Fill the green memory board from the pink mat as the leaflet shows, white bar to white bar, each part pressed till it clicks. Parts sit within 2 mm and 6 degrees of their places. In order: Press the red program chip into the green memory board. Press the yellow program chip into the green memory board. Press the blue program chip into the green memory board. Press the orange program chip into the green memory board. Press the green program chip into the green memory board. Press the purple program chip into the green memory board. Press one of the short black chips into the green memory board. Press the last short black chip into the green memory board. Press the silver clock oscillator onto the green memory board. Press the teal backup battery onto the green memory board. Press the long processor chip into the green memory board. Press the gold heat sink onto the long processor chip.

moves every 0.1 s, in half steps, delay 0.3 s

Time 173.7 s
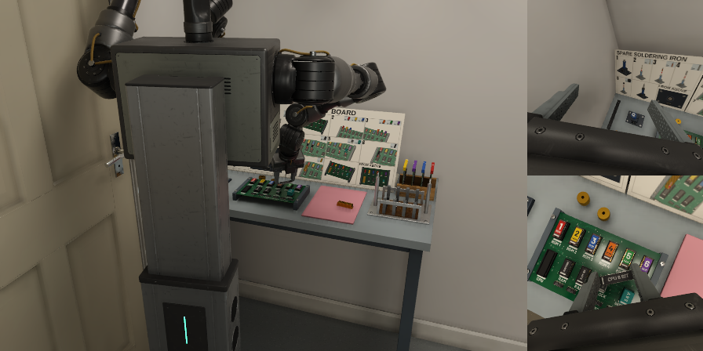C522 R511671646489590542593495535050e573575607 L449565666483560578591541489110e418481605

R409512508504432514500
R430516507509446511500
R455520503510466508500
R476516503506482506500
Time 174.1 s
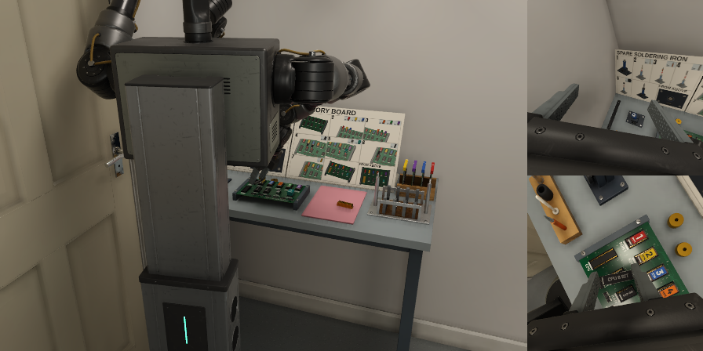C522 R487672648462590522555503584050e562574613 L448565666483560578591541489110e418481605

R491510501
hold
hold
hold
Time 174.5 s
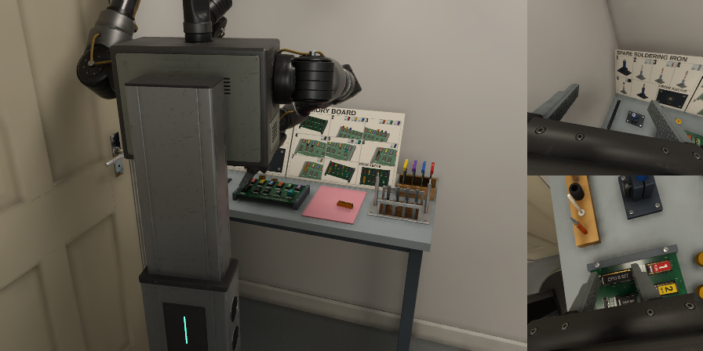C522 R478675649453587517535500594050e556578614 L448565666483560578591541489110e418481605

R500504500
R502508499
R502510499
R500510500
R500510500
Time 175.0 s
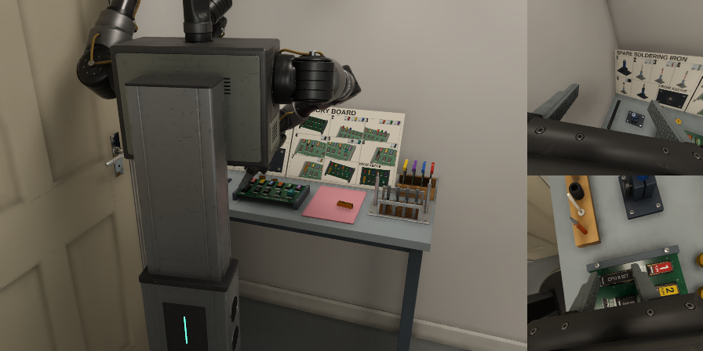C522 R478676649453587517535500594050e556578614 L448565666483560578591541489110e418481605

R500510500
R500510500
R500516500
R500522500
